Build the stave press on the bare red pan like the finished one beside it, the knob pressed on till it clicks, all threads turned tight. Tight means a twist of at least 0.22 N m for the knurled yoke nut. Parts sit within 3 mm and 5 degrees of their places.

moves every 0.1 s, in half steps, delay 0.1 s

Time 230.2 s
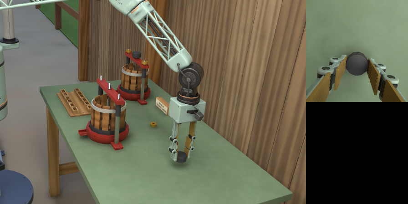C525 R549696560501600499410501457049e459537590

R440406541
R424422552
R415428557
R413434559
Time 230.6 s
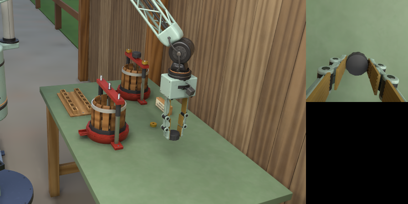C525 R538679568502600499410502457049e451517595

R413432559
R413434559
R413434559504500506500
R415434559
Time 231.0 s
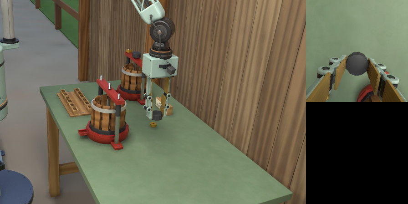C525 R520664580503600499410502457049e439494603

R415432559
R413434559
R413434559
R413434559
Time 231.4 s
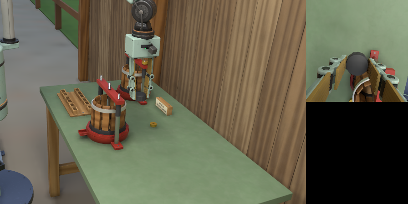C525 R501650593503600499410502457049e425475611

R413434559
R413434559
R415444559
R426490552
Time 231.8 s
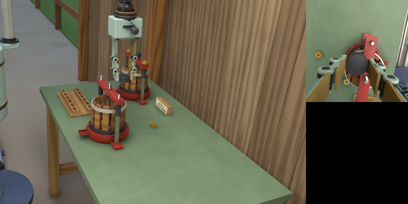C525 R482636606503600499410502457049e407459620

R445540540
R472562520
R490554505
R498530500
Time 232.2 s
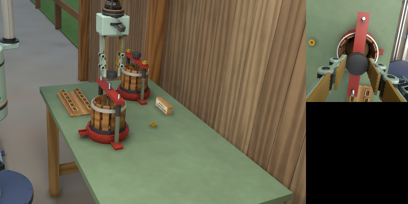C525 R470641614500600500410500457049e407458624

hold
hold
hold
hold
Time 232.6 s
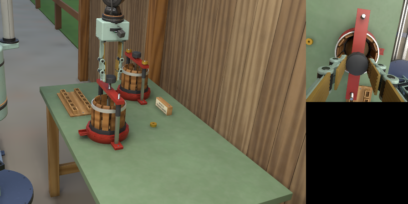C525 R470643614500600500410500457049e408459624

R500502500
R500506500
R500508500
R500508500
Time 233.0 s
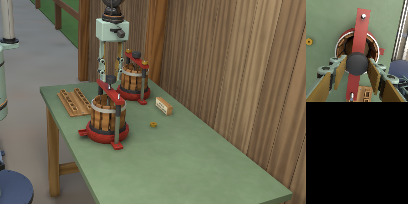C525 R470644614500600500410500457049e409460624

R500510500
R500510500
R500510500
R500510500
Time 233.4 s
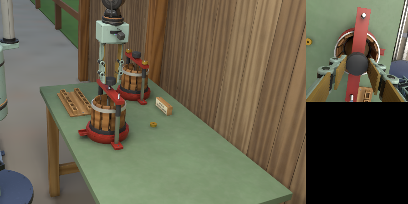C525 R470646614500600500410500457049e410460623

R500510500
R500510500
R500508500
R500508500
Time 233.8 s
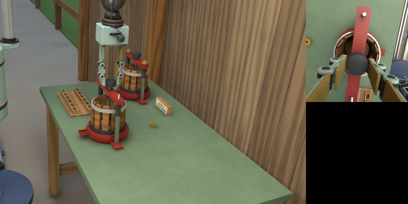C525 R470648614500600500410500457049e412462623

R500508500
R500510500
R500510500
R500516500
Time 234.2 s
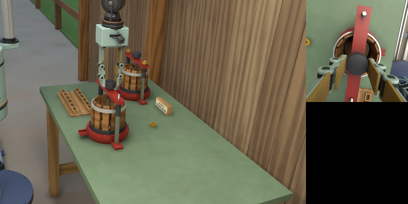C525 R470650614500600500410500457049e413463623

R500518500
R500522500
R500500500
hold
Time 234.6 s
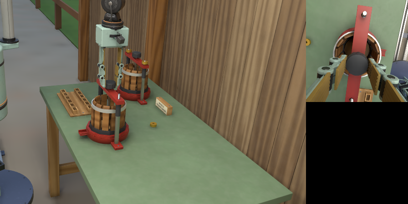C525 R470650615500600500410500457049e412463623

hold
hold
hold
hold
R500500500500500500517
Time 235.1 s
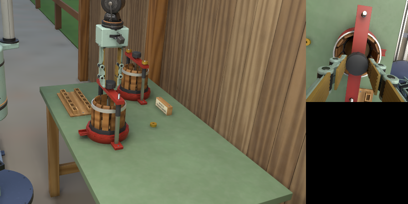C525 R470650615500600500410500457049e413463623

hold
hold
hold
R500490500
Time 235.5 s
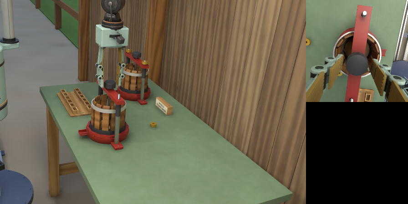C525 R470650615500600500410500457066e413463623

R500468500
R500442506498506500500
R500420522498516500500
R503432542496528500488
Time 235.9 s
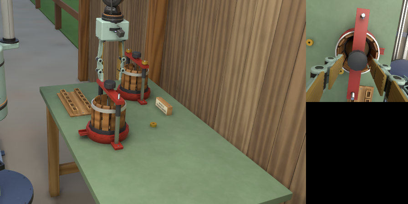C525 R470641616501600499408500460066e408459624

R503472560494542500500
R504510571494550500500
R504528575496552500500
R502530572496552502500
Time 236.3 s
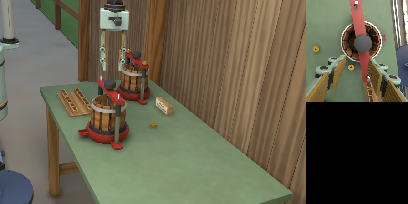C525 R471636629501600495400500491054e402454634

R504534573496552502500
R504542575496554502500
R502552576496554500500
R505574565496544500500
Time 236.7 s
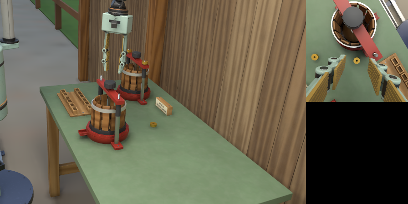C525 R471644644497599490405500531054e410460645

R500596544498532502500
R500612522502516500500
R502616506
R500616500
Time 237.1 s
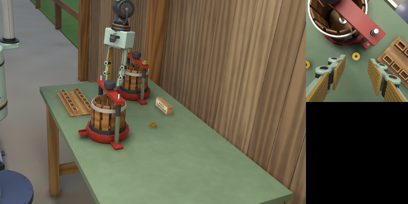C525 R472666653493599489413500549054e425474655

R500616498502500498500
R500614498
R500608500
R500586500
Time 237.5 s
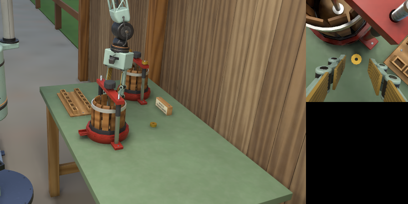C525 R472691653492599489413499549054e441492657

R498560500
R498530498
hold
hold
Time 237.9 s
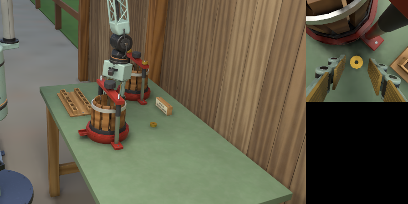C525 R472702653493599489413499549054e449504658

R500498500
hold
R500506500
R500520500
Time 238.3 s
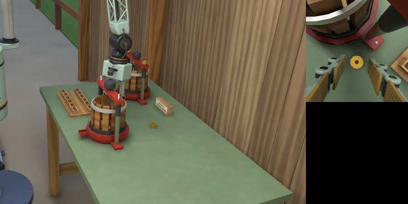C525 R472702653494599490413500549054e449503658

R502534500
R500536500
R500526500500500498460
R500512500500500498460
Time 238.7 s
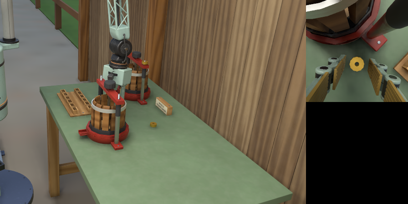C525 R472709653494599490413500549054e452509658

R500504500500500500460
R500500500500500500460
R500500500500500500464
hold
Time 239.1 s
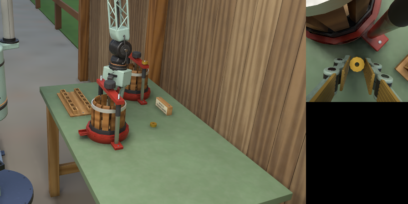C525 R472710653494599490413500549033e453510658

R500492500
R500470498
R500442498
R500414500
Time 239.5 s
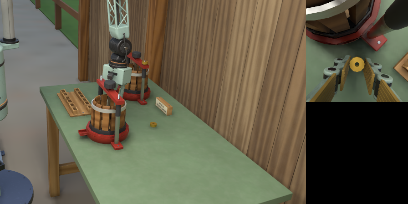C525 R472705653494599490413500549033e451508658

R498396500
R498388500
R500386500
R502386500
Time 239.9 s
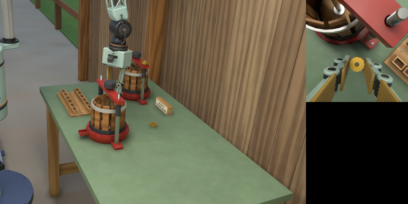C525 R472680653495599490413501549033e436485656

R502386500
R500386500
R494386496500506502500
R483390485500518502500
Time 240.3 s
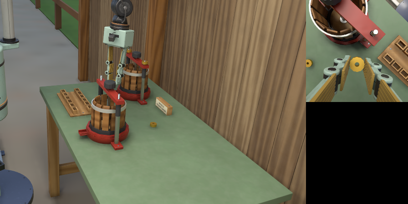C525 R471655652495599490414501551033e419468653

R470400469500532502500
R456416454500550502500
R448444448500560504500
R452494452500554504500
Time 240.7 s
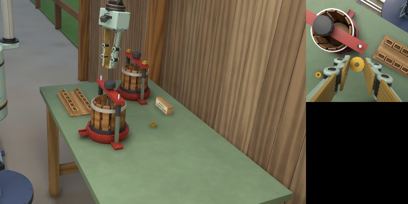C525 R464638645493599492431501572033e406457647

R467534467500538504500
R485550485498518504500
R496538496
R500520500
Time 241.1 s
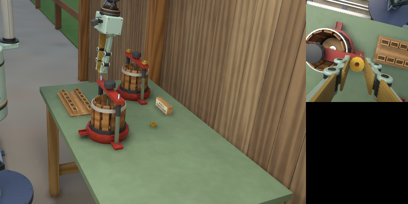C525 R458644640489599495449499586033e407457642

R500504500
hold
hold
hold
R500502500
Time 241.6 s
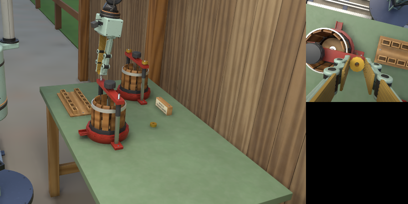C525 R458646640490599494449500586033e409459642

R502506500
R502508500
R500508500
R500508500
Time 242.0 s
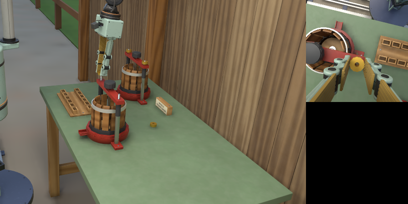C525 R458647640489599494449500586033e410460642

R500510500
R500512500
R500510500
R500508500
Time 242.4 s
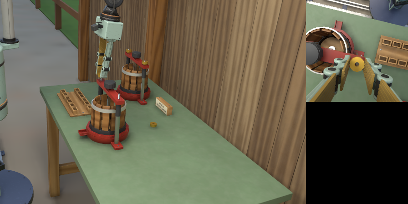C525 R458649640489599494449500586033e411461642

R500508500
R500508500
R500506500
R500504498
